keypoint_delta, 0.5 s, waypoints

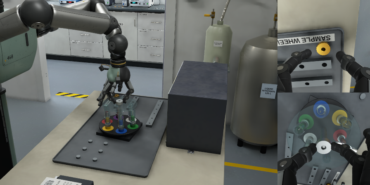R -78 523 1179, 0 100 0, -99 0 -11, 23, tips 0 -21 144, 23 78 145, 0 19 146, -23 84 143. L -115 628 1527, -1 100 0, 42 0 91, 46, tips 0 33 144, 23 -102 129, 0 -31 146, -23 -102 129. Base. Camera 670, 0 38 92, 100 0 0

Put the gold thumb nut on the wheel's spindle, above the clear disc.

R500513500484499498514499501t500508497i500500500m500487495r500504497 L500500500501500504498500496t500500500i500499500m500500500r500500500 B500500500
